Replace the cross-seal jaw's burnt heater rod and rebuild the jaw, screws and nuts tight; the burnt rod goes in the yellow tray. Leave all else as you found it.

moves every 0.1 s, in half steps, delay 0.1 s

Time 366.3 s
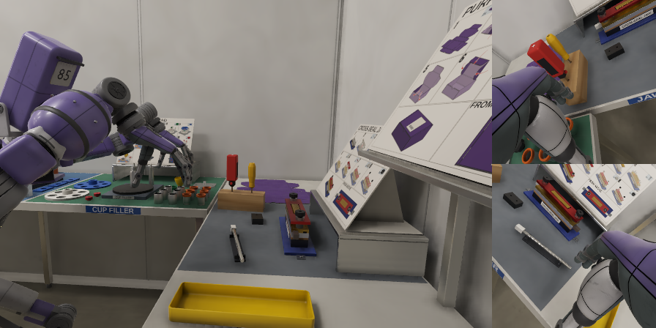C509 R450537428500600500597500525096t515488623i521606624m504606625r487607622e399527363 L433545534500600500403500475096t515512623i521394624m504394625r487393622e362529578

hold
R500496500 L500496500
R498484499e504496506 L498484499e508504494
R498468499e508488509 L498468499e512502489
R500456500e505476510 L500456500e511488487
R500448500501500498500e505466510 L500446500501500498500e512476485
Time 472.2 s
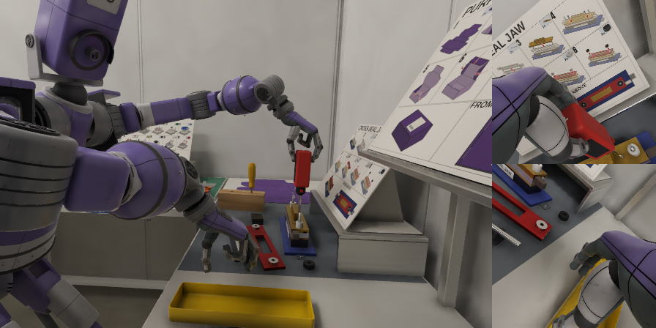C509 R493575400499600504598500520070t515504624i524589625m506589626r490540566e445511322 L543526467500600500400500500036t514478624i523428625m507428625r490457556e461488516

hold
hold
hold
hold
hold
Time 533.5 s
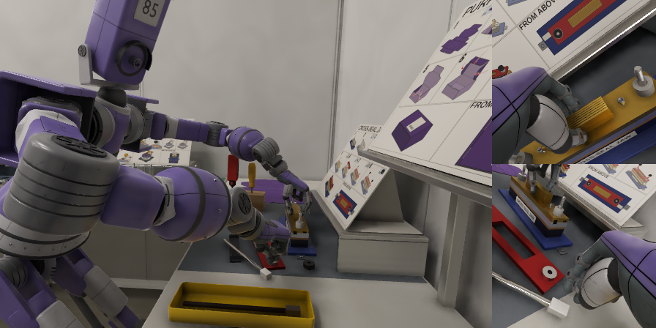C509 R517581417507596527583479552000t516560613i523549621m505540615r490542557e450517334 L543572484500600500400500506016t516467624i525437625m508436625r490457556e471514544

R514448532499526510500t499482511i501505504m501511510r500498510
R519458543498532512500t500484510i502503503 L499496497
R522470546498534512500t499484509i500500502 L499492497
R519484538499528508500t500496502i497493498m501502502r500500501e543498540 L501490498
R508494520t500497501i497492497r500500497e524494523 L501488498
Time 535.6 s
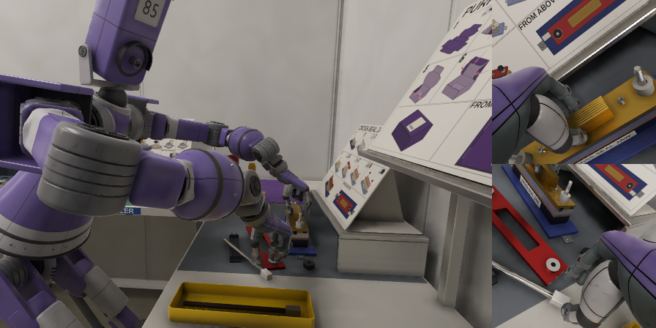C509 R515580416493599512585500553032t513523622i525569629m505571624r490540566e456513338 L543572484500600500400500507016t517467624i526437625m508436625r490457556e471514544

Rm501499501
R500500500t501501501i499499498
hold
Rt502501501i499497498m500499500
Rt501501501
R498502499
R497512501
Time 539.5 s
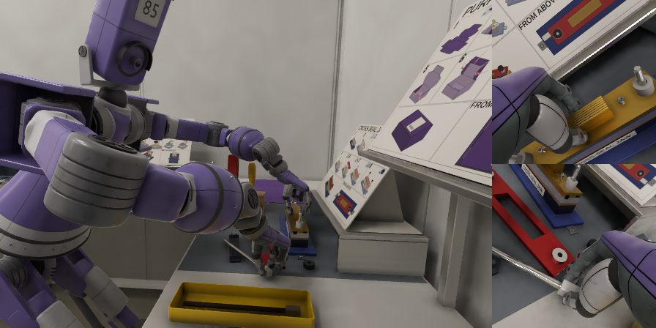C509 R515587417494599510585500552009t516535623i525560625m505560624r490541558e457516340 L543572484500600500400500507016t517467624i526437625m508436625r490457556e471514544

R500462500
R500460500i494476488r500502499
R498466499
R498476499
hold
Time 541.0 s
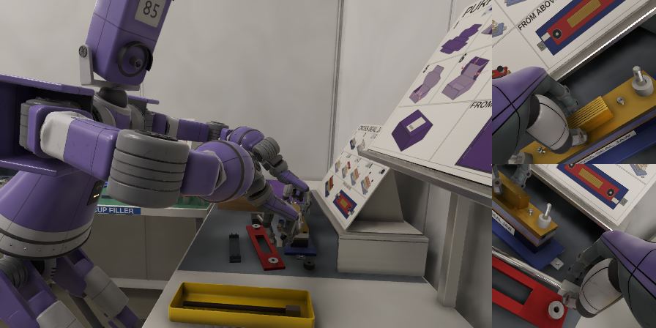C509 R524574432498599514598500517009t515536623i524560625m505560624r490544555e468515351 L543572484499600501400499507016t517467624i522436625m507436625r490457556e471514544

R520490547503532499500 L499466497i498526489m498523488
R515492541503526499500e526502553 L499458497
R507496523503516499500 L499456497
R502496507 L498456493499500497500t504455473i494524490
L498466493
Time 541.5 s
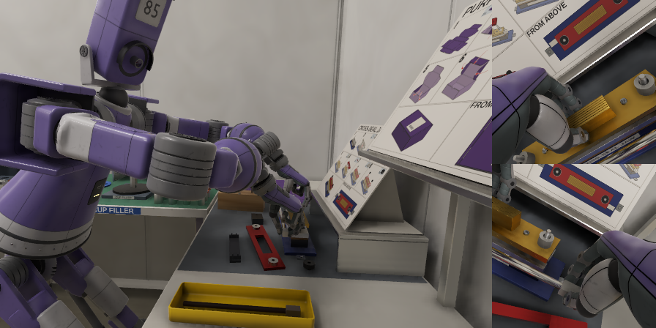C509 R529573442501599516600500495009t515536623i523560625m505560624r490544555e476516365 L543568484499600501400499507016t519467624i527437625m504436625r490457556e471513544

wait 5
R496498499
hold
hold
hold
Le502484501
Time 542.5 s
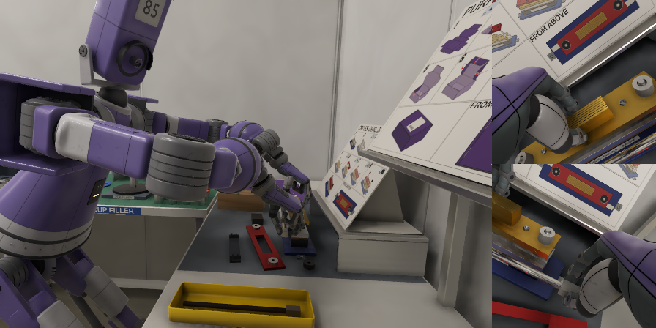C509 R528573442501599516600500495009t515536623i523560625m505560624r490544555e476516365 L543566484499600501400499507016t516466624i524436625m504436625r490457556e471512544

Le501470503
Le504460499
Le506456496
Le503458497
hold
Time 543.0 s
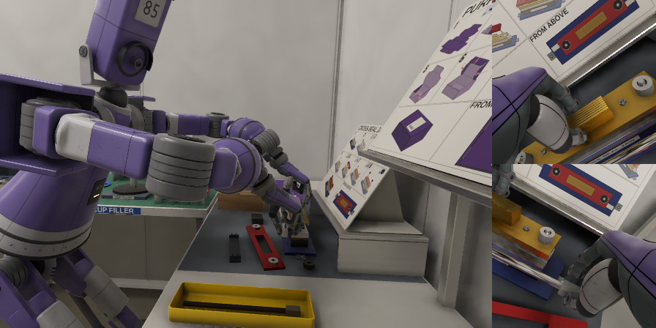C509 R528572442501599516600500495009t515536623i523560625m505560624r490544555e476517365 L543566484499600501400499507016t516466624i524436625m503436625r490457556e472506544

hold
hold
R516500503
R532502505
R538506507502502501500
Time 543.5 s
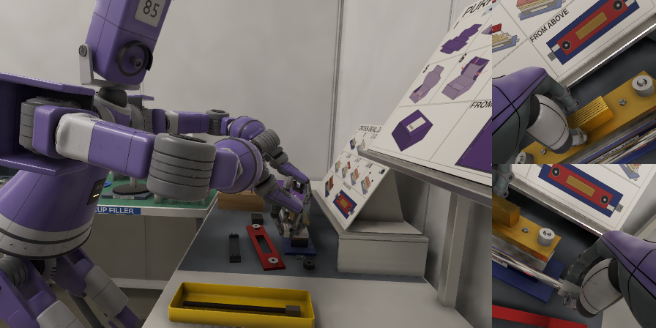C509 R531573442501599516600500495009t515536623i523560625m505560624r490544555e476517365 L543566484499600501400499507016t516466624i524436625m503436625r490457556e472503544

R533510509 L499486497
R522516510 L499498497
R509520511t504541476i496475487 L499512497
R500514517 L499520497
R500504525e507500522 L499518497t504465483i498518493m501517492e503504497
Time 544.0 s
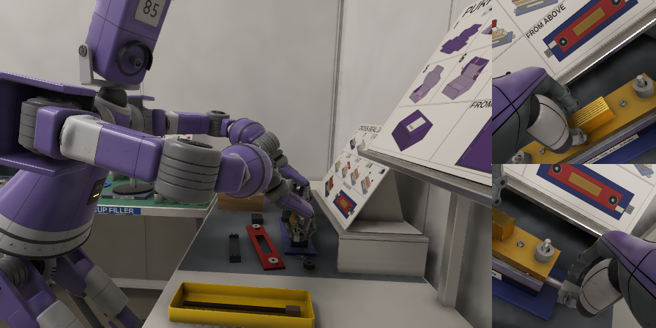C509 R537577445500599516600500494009t515536623i523560625m505560624r490544555e477519371 L543569484499600501400499507016t516466624i524436625m503436625r490457556e472504544

R499498527e509496524 L498506499t501487496i499506498m501506498
R498498525t503533484i497480491m500484492e507498522 L499496497t500501500i500499500m500499500
R497500514t500512496i499493498m500494498 Lt500501500
R498500506t500499500i500501500m500501500 Lt500501500i500498500m499498500
Rt500499500i500501500m500501500 Lt500501500i500498500m500498500
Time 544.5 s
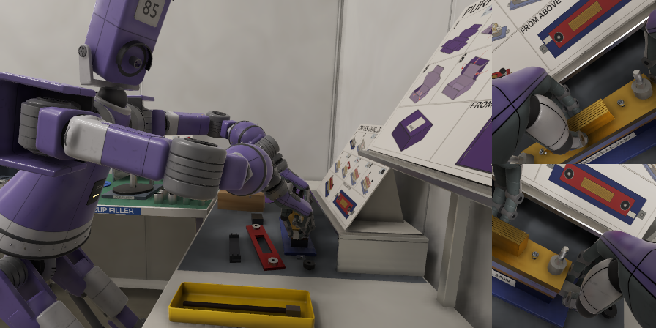C509 R537577450501599516600500494011t515535624i524560625m505560624r490544555e479519376 L543571483500600500400500507020t516469625i524434626m503434626r490457556e472505543

Rt500499500i500502500m500501500 L499500502t500506500i500495500m500495500r500501502
Rt500498500i500502500m500502500 Lt500513499i500491500m501490500r500501505
Rt500493500i500505500m500505500r500499502 Lt499510500i500493500m502493500r500503507
Rt500491500i500509499m501510500r500499505 Li500497500m502497500r500502507
Ri500510499m501508500r500499505 Lt499501500m502501500r500501505
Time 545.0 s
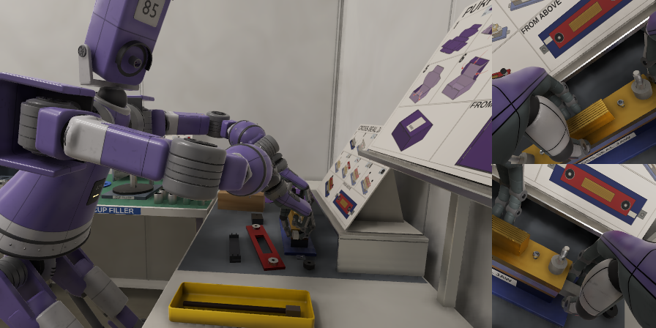C509 R537577450501599517600500494020t514529624i523564625m505565625r490543556e479519376 L543571483500600500400500507040t516480624i524426626m505425626r490459561e472505543

Ri500509500m501503501r500499505 Lt500499500i500501500r500500503
Ri501506500m500499500r500499505 Lr500500502
Rm500498500r500499504
Ri501502501r500499504
Ri501501501r500499502
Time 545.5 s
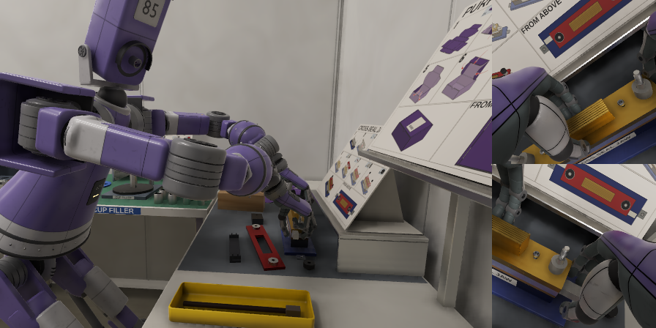C509 R537577450501599517600500494033t514524624i523574624m506570625r490541564e479519376 L543571483500600500400500507039t515480624i524426626m506426626r490460566e472505543

Ri501500501
Ri501499500
Ri500498500
hold
Ri500498500
Ri500498500
Ri500497500
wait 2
R499478496i501498500 L500478500
R499458489 L502456501
R499450485 L502438501
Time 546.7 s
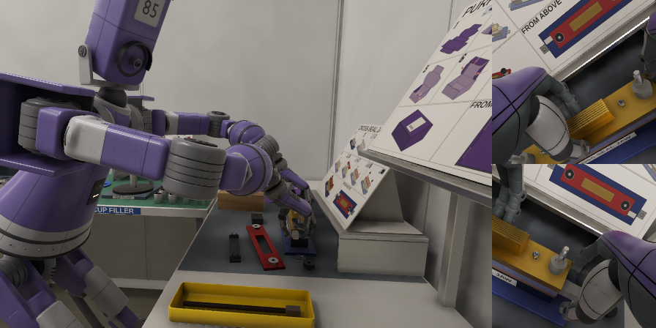C509 R537576450501599517600500494031t514524624i524570625m506569625r490540566e479519375 L543569483500600500400500507038t515480624i524426626m506426626r490460566e472504543

R499456485 L500436500
R501474490i499500500 L501442498e497472501
R501488496 L503452499e498470499
L500474500e497486501
Le501494498
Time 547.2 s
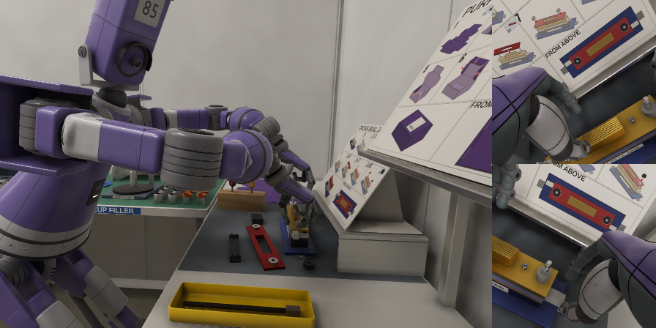C509 R537567447501599517600500494030t514524624i524569625m506569625r490540566e479514372 L543555483500600500400500507038t515480624i524426626m506426626r490460566e471498544

hold
hold
L500500500
hold
R502500501 L500498500
hold
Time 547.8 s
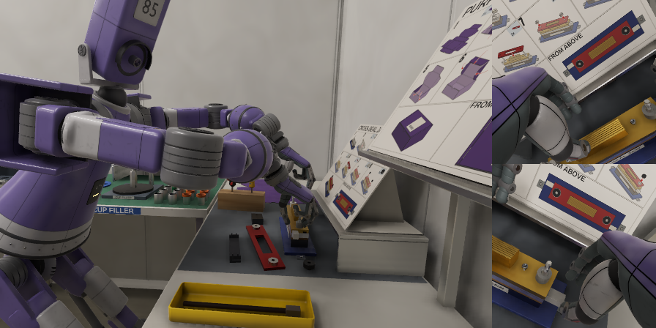C509 R537567448501599517600500494030t514524624i523569625m506569625r490540566e479514372 L543553483500600500400500507038t515480624i524426626m506426626r490460566e471497544

R502500501
hold
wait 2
B499497500
B497491500
B494484500
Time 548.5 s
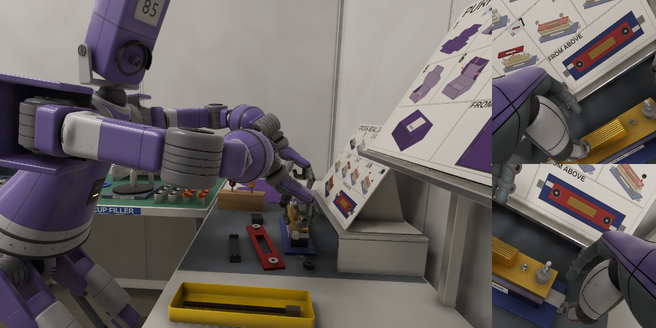C509 R537567447501599516600500494030t514524624i523569625m506569625r490540566e479514372 L543553483500600500400500507038t515480624i524426626m506426626r490460566e471497544

B491478500
B489472500
L499498497 B488469500
B487465500
B486464499
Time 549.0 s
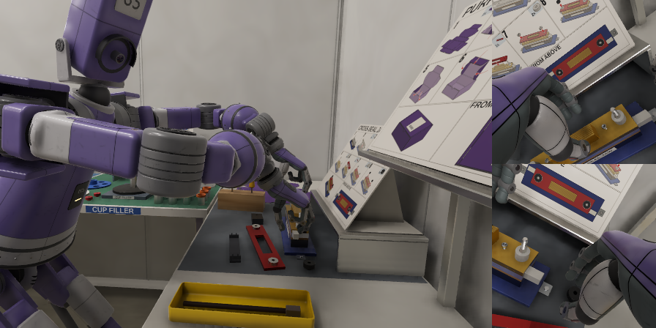C509 R531567434501599516600500494030t514524624i523569625m506569625r490540566e474514361 L537553470500600500400500507038t515480624i524426626m506426626r490460566e466497532

B486464499
B487465500
B488467500
B489470500
B491476500
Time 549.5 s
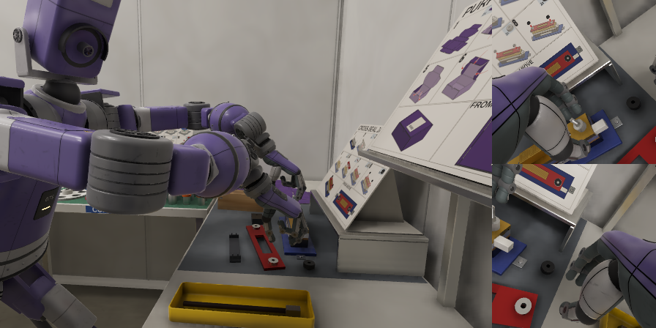C509 R523567416501599517600500494030t514524624i523569625m506569625r490540566e465514343 L529553452500600500400500507038t515480624i524426626m506426626r490460566e458497514

B493482500
B495488500
B497494500
hold
hold
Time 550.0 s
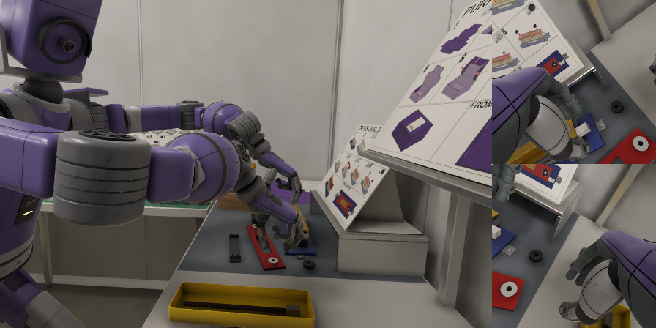C509 R519567409501599517600500494030t514524624i523569625m506569625r490540566e461514334 L525553445500600500400500507038t515480624i524426626m506426626r490460566e454497506

hold
hold
hold
L494484519500492500500t500504500i500496500m500496500
L486468542500482500500t500510500i500491500m500491500
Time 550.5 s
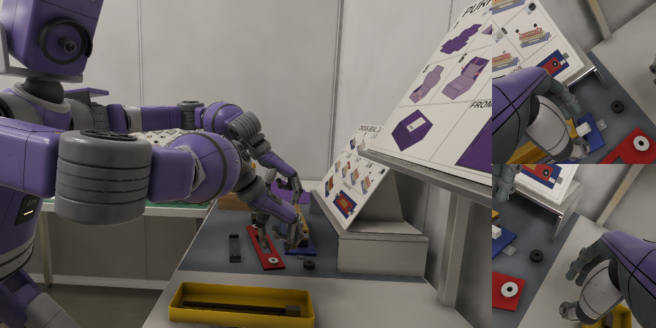C509 R520567409501599517600500494030t514524624i523569625m506569625r490540566e461514334 L525553445500600500400500507039t515480624i524426626m506426626r490460566e454497506

L477450562500472500500i500491500m500491500
L471442572500466500500
L471434579500462500500
L470436583500462500500e458474530
L469442584501462503500
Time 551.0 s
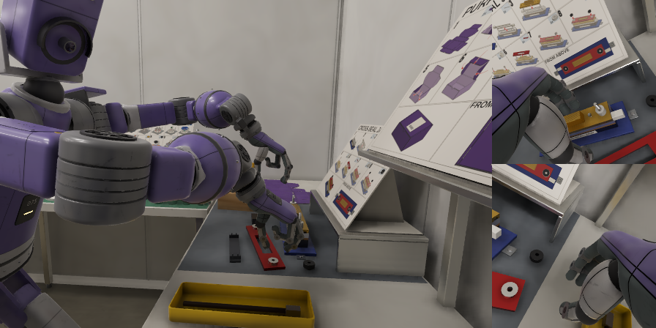C509 R520567409501599517600500494030t514524624i523569625m506569625r490540566e461514334 L519539463501600500402500479058t515489625i524417626m506417626r490460566e446493514

L468448586501462503500
L468460588501462503500
L466468592500462500500
L465478596500462500500
L464488600502462501500
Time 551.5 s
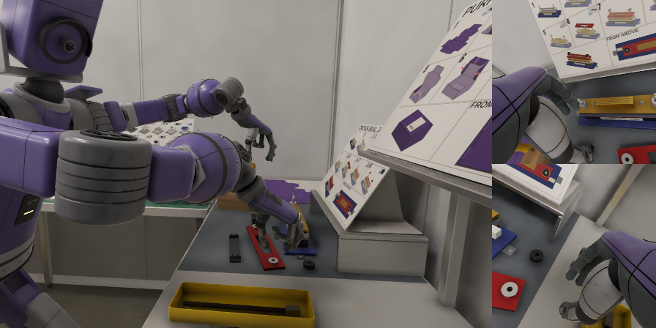C509 R520567409501599517600500494030t514524624i523569625m506569625r490540566e461514334 L512528483500600500413500450058t515489625i524417626m506417626r490460566e435491522

L464496600502462501500
L464498600502462501500
L463500601502464501500
L463502601500464500500
L464502600500462500500
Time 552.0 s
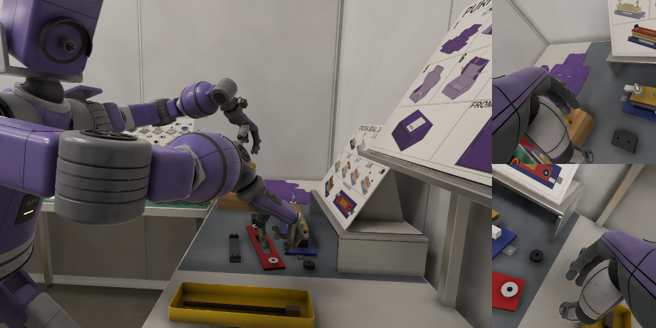C509 R520567409501599517600500494030t514524624i523569625m506569625r490540566e461514334 L502527512500600500437500422058t515489625i524417626m506417626r490460566e423495528

L464502600501462503500
L463504601502462501500
L463506601500464500500
L464506600500464500500
L465504596502464501500
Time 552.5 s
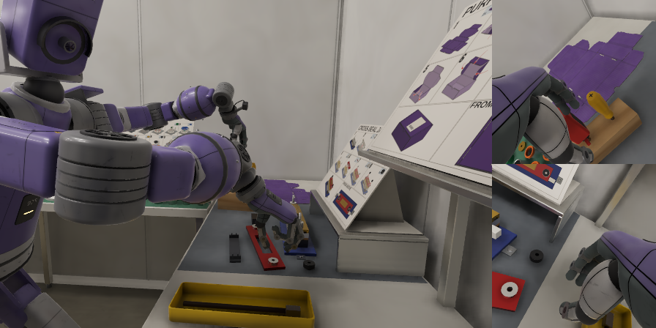C509 R520567409501599517600500494030t514524624i523569625m506569625r490540566e461514334 L493528539500600499467499406058t515489625i524417626m506417626r490460566e414499531

L474504576502470501500
L480504559502478501500
L487502532502488501500
hold
hold
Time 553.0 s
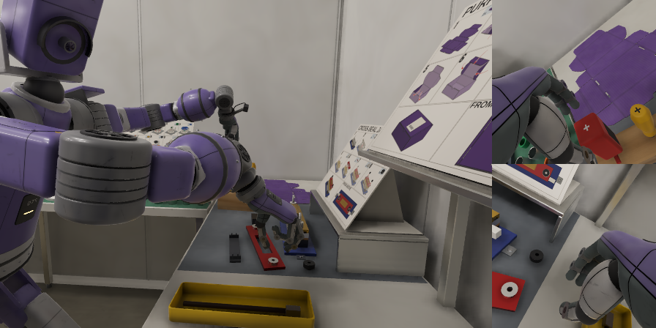C509 R520567409501599517600500494030t514524624i523569625m506569625r490540566e461514334 L488528554500600500487500401058t515489625i524417626m506417626r490460566e411500532

hold
hold
L507516504
L510532508499502497500
L509544505
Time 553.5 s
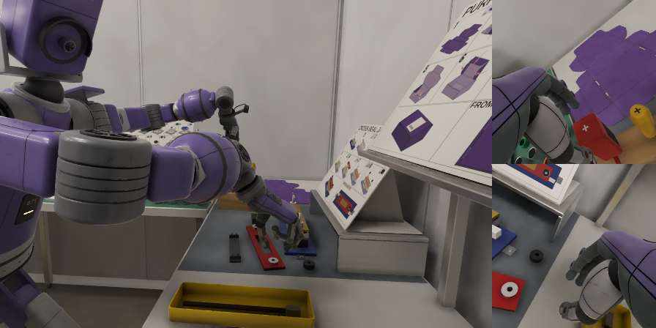C509 R520567409501599517600500494030t514524624i523569625m506569625r490540566e461514334 L488530555500600500487500401058t515489625i524417626m506417626r490460566e411500532

L501546503
L500544500
L500536500
L500522500
hold
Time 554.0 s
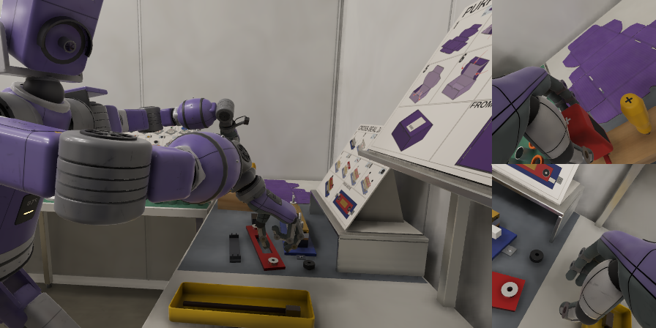C509 R520567409501599517600500494030t514524624i523569625m506569625r490540566e461514334 L489541555501600500486500401058t515489625i524417626m506417626r490460566e410502532

hold
Lt500496500i500502500m500503500
Lt500490500i500508500m500509500
Lt500487500i500511500m500512500
Lt500488500i500512500m500513500
Lt500496499i500503499m500503499
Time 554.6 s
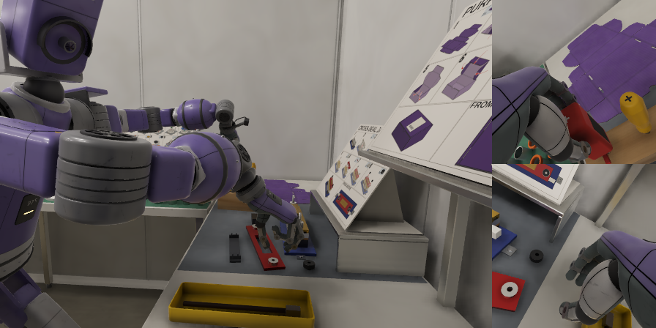C509 R520567409501599517600500494030t514524624i523569625m506569625r490540566e461514334 L489541555501600500486500401040t515480625i524425626m506426626r490460566e410502532

Lt502479494i499509497m500509496r500500498
Lt504460485i498517495m499517492r500500497
Lt505453479i497523493m499522490
L500494500500502500500t505456480r500500497
L500474500502512501500t505454478i497526492m500525490r500500497
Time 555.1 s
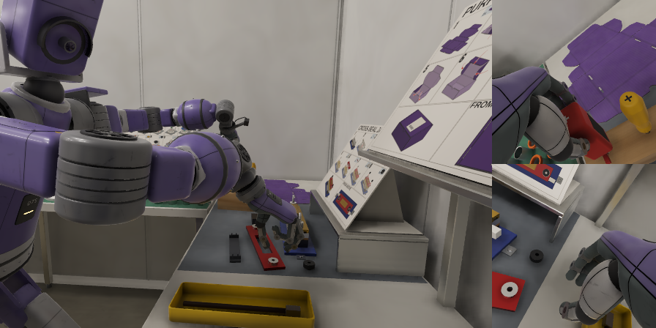C509 R520567409501599517600500494030t514524624i523569625m506569625r490540566e461514334 L489541555501600500486500401036t516477624i523427625m506427625r490460563e410502532

L500450500502522501500
L500432500500532500500r500500497
L501422498500536500500
L501422496500538500500t504455479r500499497
L502428488500538500500t504457480i498525493m498524490
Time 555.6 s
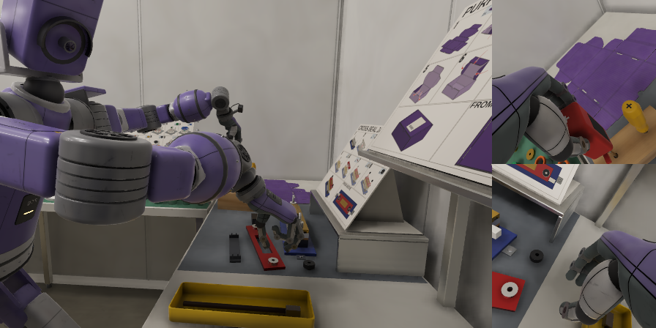C509 R520567409501599517600500494030t514524624i523569625m506569625r490540566e461514334 L489527555500600500462500407036t516477624i523427625m507427625r490460559e407501533

L505450460500534500500t504458482i498524494m498524491r500499498
L512472428500534500500t504461484i498522494m499522492r500499498
L520488403500534500500t503463485i498521494m500521492r500499499
L526492393500536500500t503466487i499520495m500519493r500499499
L534494393500534500500t502468489i499518496m499518494
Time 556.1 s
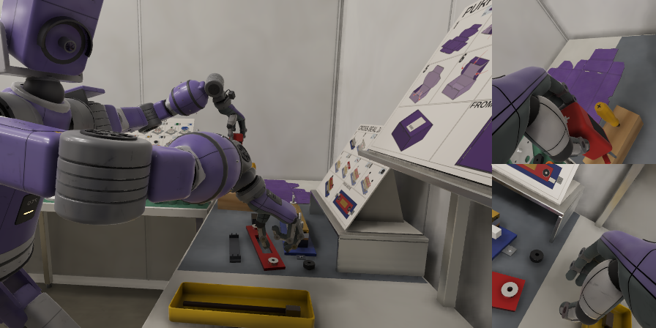C509 R520567409501599516600500494030t514524624i523569625m506569625r490540566e461514334 L492518539500600500435500424036t515477624i523427625m507427625r490458556e407500533

L546494397500536500500r500499500
L560494404498536499500t503467488i498518495e551480486
L572494413498536499500e560474480
L582492422498536499500
L587492432500536500500t504463486i497519495m499520493
